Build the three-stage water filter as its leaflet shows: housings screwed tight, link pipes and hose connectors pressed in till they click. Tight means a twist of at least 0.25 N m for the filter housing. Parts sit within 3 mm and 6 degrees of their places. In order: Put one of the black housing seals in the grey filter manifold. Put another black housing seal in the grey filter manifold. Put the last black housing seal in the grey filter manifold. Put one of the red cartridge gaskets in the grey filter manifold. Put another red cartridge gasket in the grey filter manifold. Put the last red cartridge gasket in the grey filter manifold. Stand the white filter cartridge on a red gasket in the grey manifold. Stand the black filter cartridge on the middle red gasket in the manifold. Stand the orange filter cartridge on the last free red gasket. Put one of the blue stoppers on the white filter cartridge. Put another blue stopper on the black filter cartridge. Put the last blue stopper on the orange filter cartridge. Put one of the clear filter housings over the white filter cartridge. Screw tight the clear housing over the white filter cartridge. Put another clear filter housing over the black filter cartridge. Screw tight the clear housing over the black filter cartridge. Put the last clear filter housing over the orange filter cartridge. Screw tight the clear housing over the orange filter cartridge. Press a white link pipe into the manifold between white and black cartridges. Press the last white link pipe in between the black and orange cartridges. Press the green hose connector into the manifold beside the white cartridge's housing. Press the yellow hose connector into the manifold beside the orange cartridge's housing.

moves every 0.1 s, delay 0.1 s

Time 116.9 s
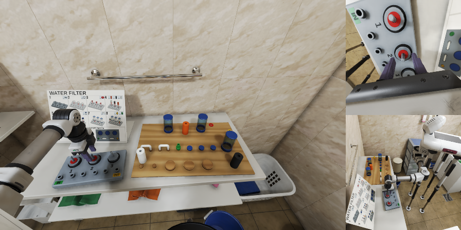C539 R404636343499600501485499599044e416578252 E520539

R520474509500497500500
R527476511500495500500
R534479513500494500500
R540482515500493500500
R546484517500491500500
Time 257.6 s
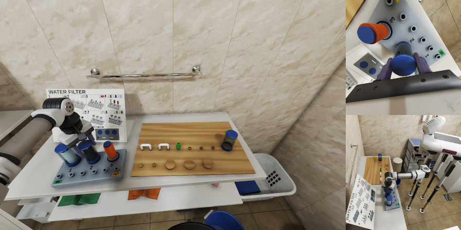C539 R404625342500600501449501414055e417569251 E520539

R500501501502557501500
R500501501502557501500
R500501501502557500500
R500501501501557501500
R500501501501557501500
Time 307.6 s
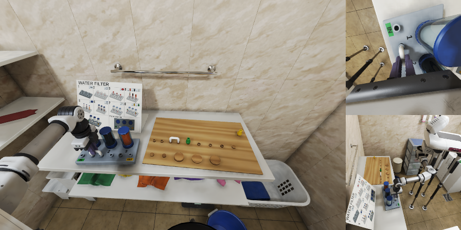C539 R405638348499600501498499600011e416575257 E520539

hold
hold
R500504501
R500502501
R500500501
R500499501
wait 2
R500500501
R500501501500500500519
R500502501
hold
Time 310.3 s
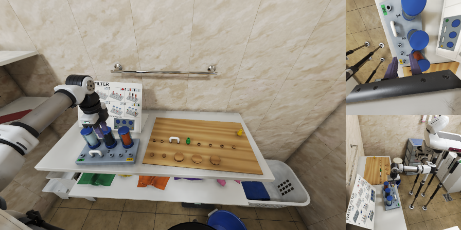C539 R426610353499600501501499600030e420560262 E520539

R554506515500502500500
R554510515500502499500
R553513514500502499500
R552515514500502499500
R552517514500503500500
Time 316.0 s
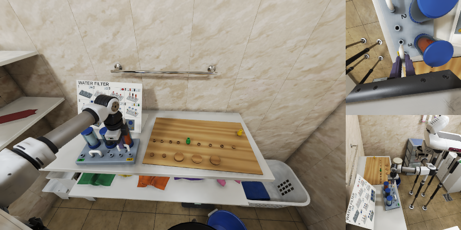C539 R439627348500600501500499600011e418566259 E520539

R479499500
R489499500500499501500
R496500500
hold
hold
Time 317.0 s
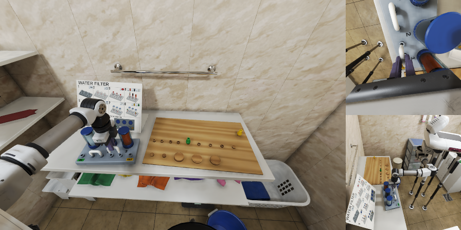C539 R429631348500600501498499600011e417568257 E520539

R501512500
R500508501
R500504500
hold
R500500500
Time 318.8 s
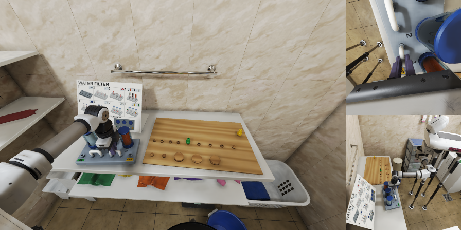C539 R429638348500600501498499600011e417572258 E520539

R500499501
hold
hold
R500500501
R500501500500500500519
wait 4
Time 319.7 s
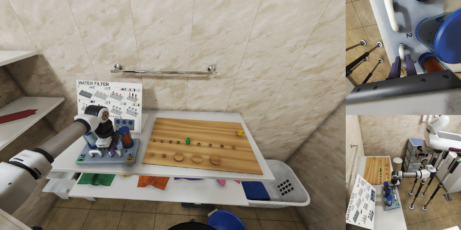C539 R429638348500600501498499600022e417572258 E520539

hold
R500498500
R500489500
R500477500
R500468500
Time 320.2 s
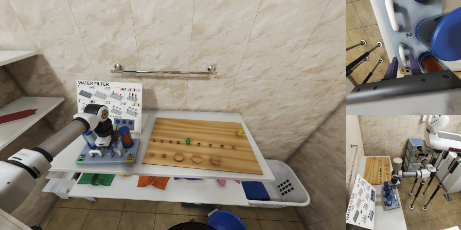C539 R429635348500600501498499600030e417571258 E520539

R501464501500500500505
R505464502
R509465503
R515470504
R522476505
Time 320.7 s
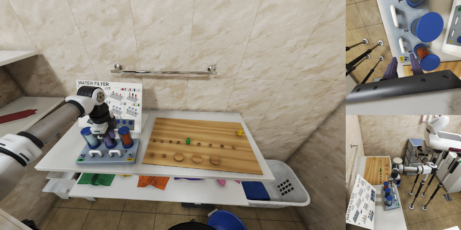C539 R431616349500600501498499600035e419562258 E520539

R530484508500501500497
R536491509
R542498510
R545503512
R549508513
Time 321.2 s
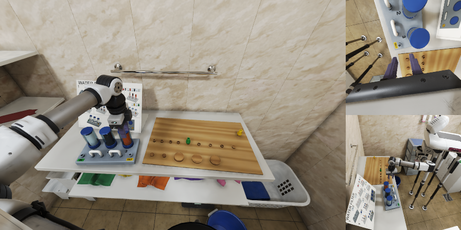C539 R450611353500600501499499600032e421557265 E520539

R551511513
R552513514
R552515514
R552517514500499500500
R552518513
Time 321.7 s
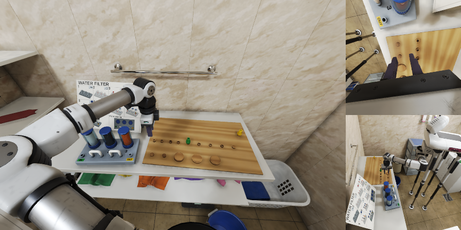C539 R477617361500600501499499600032e427557281 E520539

R552518513
R551519513
R549519513
R547519512
R542518511
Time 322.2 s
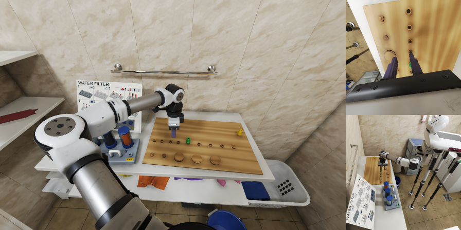C539 R504627367500600500498500600032e438560301 E520539

R538517510
R531514508
R525511506
R515507504
R508504502500500500500
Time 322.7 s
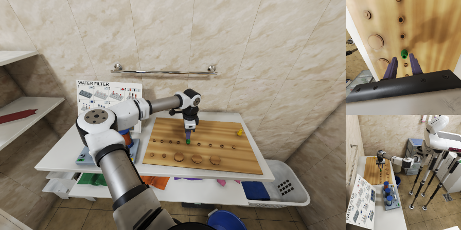C539 R521635371500600500498500600032e450564314 E520539

R503502501
hold
hold
hold
R500506500
R500512500
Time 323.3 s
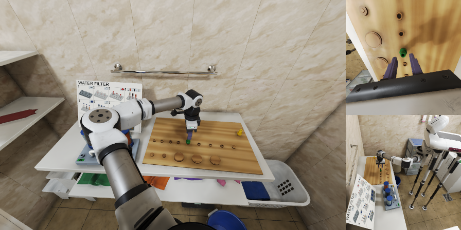C539 R522636372500600500498500600032e452565315 E520539

R500515500
R499514499
R499511499
R500508500
R500505501
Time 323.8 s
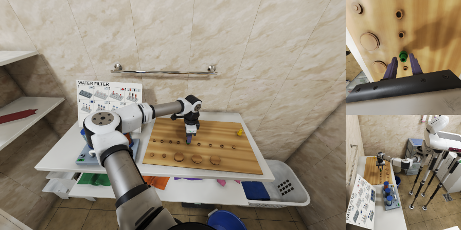C539 R522643372500600500498500600032e452568316 E520539

hold
R500501500
R500500500500500500477
hold
R500500500
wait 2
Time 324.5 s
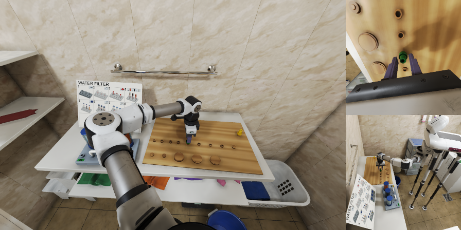C539 R522644372500600500498500600022e452569316 E520539

hold
hold
R500500500500500500493
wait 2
R500492500
R498483499
R489476498
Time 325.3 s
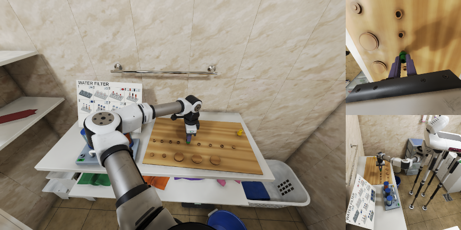C539 R522641372500600500498500600015e452568316 E520539

R478473496
R467471494
R460470492
R452470491
R446470490
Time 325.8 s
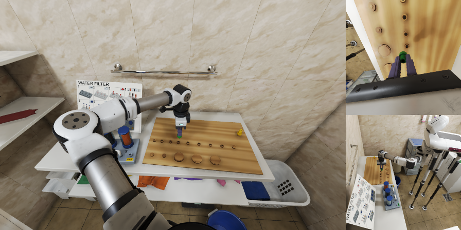C539 R507627369500600501498499600015e443561307 E520539

R441470489
R438471489
R437474488
R437476488
R436478488
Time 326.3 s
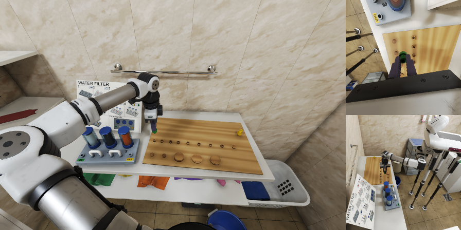C539 R475612363500600501498499600015e430555286 E520539

R434480488
R433484488500500500500
R433488488
R433493487
R433497488
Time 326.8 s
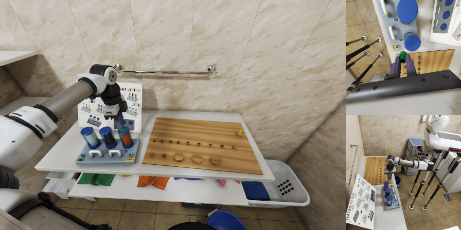C539 R440603357500600501498499600015e423555269 E520539

R434503488
R436510488
R440519489
R445526490
R453533492
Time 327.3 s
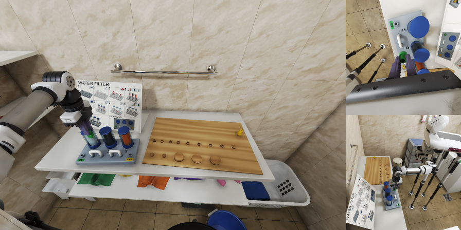C539 R406608350500600501498499600015e420560261 E520539

R460535494501500500500
R468535495
R476531496
R485521498
R493512499
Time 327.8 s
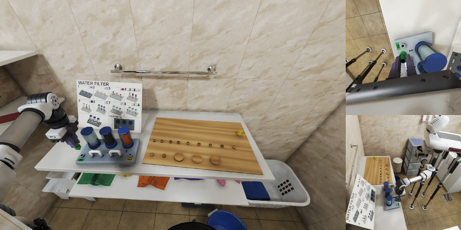C539 R388625347500600501498499600015e418570261 E520539

R498505500
hold
R500500500
hold
R500501500
R500506501
R499512502500500501500
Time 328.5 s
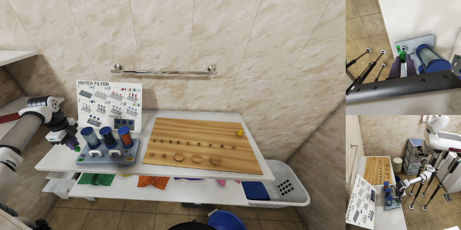C539 R387627347500600501498499600015e417571261 E520539

R499516502
R500517501
R501515500
R500512500
R500507500
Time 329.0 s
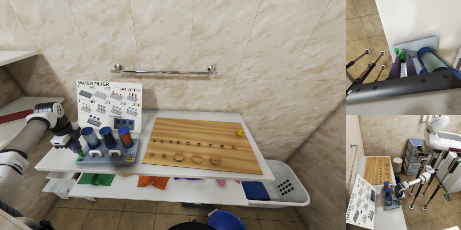C539 R387634348499600501498499600015e417575261 E520539

R500503500
R500501500
hold
hold
R500502500
R500504500
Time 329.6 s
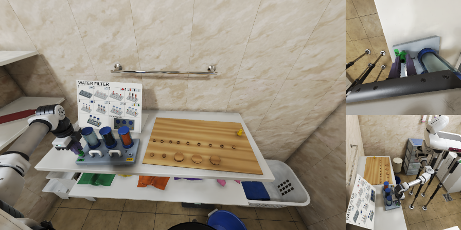C539 R386636348499600501498499600015e417576261 E520539

R500505500
R500505500
R500504500
R500504500
R500504501
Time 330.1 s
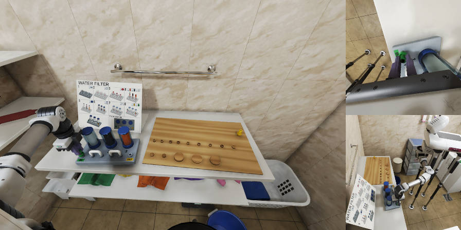C539 R386638348499600501498499600015e417577261 E520539

R500504501
hold
hold
R500503501
R500501501
R500500501
R500499501
hold
hold
R500500501
R500501501500500500517
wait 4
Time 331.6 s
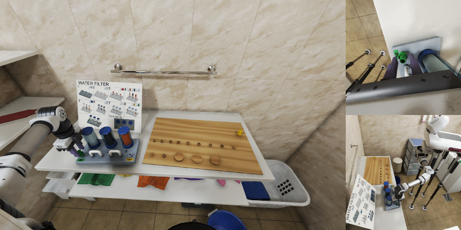C539 R386638348499600501498499600032e417577261 E520539

hold
R500498500
R500488500
R500475500
R501465500
R503462500
R508461501
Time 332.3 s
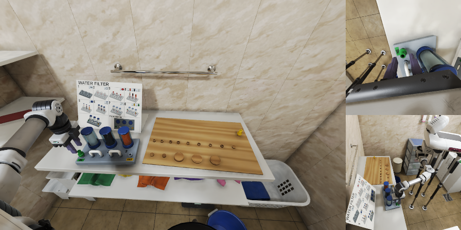C539 R387629348499600501498499600032e417572261 E520539

R514462503
R525467505
R535473507499500499500
R546481508499499499500
R553486510500499499500
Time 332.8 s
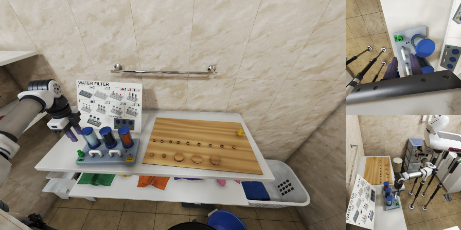C539 R397611350499600501498499600032e419562261 E520539

R560492511500499499500
R564496512500499498500
R567500513500499498500
R567503513500498498500
R569505513
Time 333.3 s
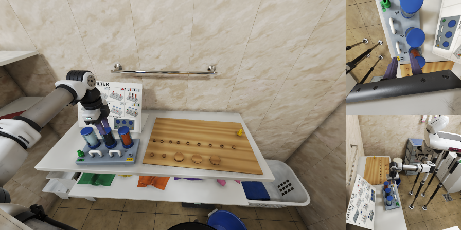C539 R429607355501600501496499600032e421558265 E520539

R568506513500499499500
R568507512500499499500
R568508513500498498500
R568510513
R568511513500499498500
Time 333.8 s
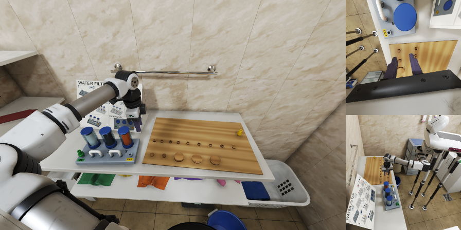C539 R461610361503600501493499600032e426557279 E520539

R567511513
R567510513500499499500
R567511513501498499500
R568512513501498498500
R568512513
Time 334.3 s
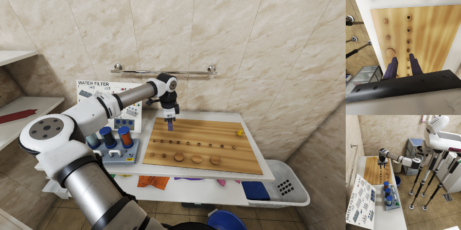C539 R501616369505600501490500600032e438557300 E520539

R567512513500499498500
R567512513
R567512513501499499500
R568512513501499499500
R568513513500498498500
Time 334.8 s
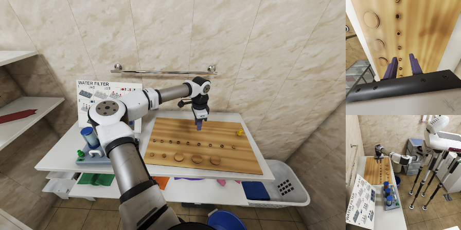C539 R537622375508600501488500599032e460561320 E520539

R567513513
R567513513501499499500
R566512513501499499500
R563512513501499498500
R558512512501499498500
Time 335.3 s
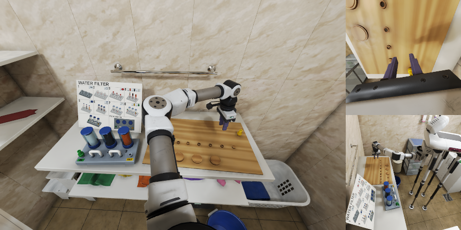C539 R573629382509600501486501599032e490566332 E520539

R552511511
R544509509501499499500
R535507508
R522505506
R511503504
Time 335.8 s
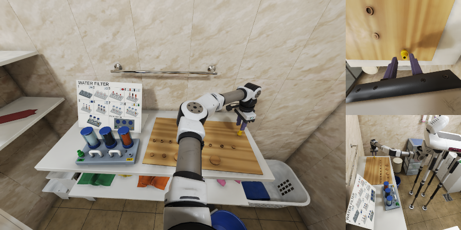C539 R599634386511599501484500599032e517573334 E520539

R503501502
hold
hold
hold
R499506500
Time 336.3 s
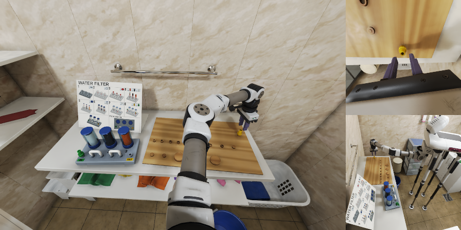C539 R602635387512599502484500599032e521573334 E520539

R498512499
R498516499
R499514499
R500512499
R500509500
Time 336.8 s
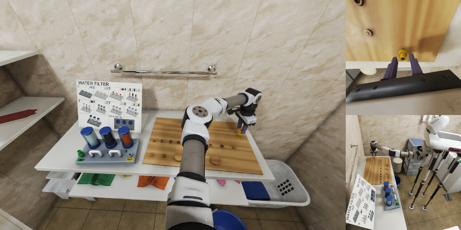C539 R601641387512599502484500599032e520576334 E520539

R500506500
hold
hold
R500500500500500500478
hold
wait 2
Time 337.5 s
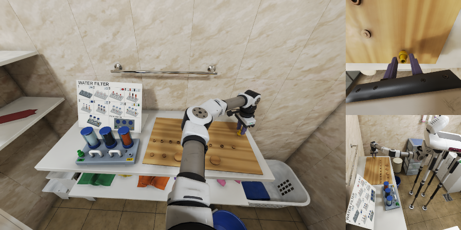C539 R601643387512599502484500599032e520577334 E520539

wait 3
R500500500500500500494
hold
hold
R500492500
R498484499500499500500
R490480497500498500500
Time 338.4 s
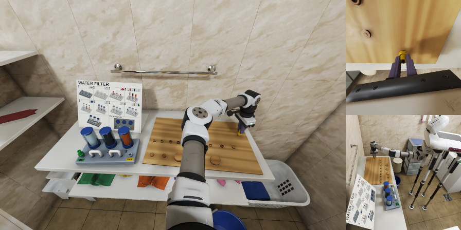C539 R601642387512599502484500599015e520577334 E520539

R480482495500496500500
R469484493500494500500
R461486490500493500500
R452488488499491500500
R446490486499490500500
